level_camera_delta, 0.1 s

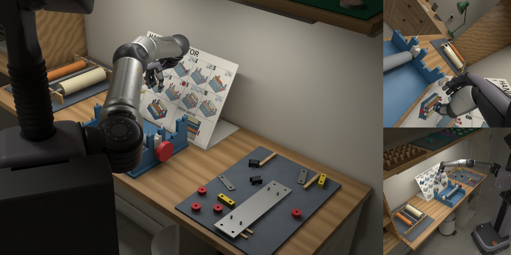R -106 760 1439, 1 100 0, -74 1 67, 31, tips 13 17 105, 18 61 106, 3 61 105, -10 61 102. Base. Camera 1779, 1 54 84, 100 -2 0

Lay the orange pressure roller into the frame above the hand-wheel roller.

R501500499500500500499t500500500i500500500m500499500r500500500 B503502500
